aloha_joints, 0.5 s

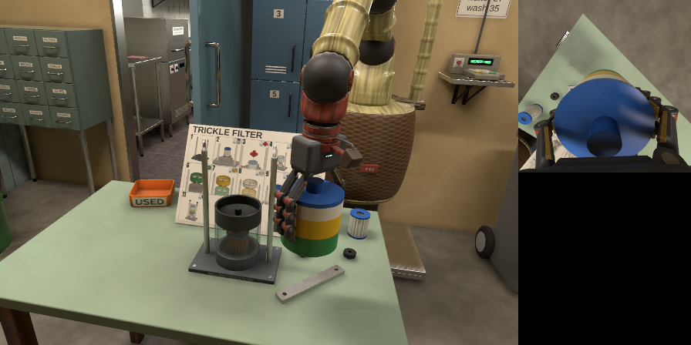R joints 20 45 21 61 -1 53 124, 728 -249 206, -1 -1 -100, 60 -80 0, 110. Torso joints 302. Camera 1337 -331 572, -92 -3 -40, -5 100 4
[0.341, 0.784, 0.367, 1.064, -0.011, 0.924, 2.163, 0.83, 0.302]

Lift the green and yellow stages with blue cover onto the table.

[0.230, 0.870, 0.415, 1.049, -0.005, 0.804, 2.270, 0.75, 0.302]
